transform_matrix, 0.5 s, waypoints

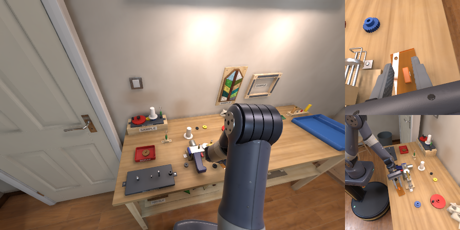R 488 -129 871, 41 -67 -62, -85 -52 0, 32. Base. Camera 27 166 1501, 80 12 -59, 14 -99 0
matrix: 0.323 -0.851 0.413 0.488 -0.524 -0.525 -0.671 -0.129 0.788 0.001 -0.615 0.871; gripper: 0.032
base: 0.000 0.000 0.000

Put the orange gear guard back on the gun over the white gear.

matrix: 0.323 -0.851 0.413 0.488 -0.523 -0.525 -0.671 -0.130 0.788 0.001 -0.615 0.842; gripper: 0.026
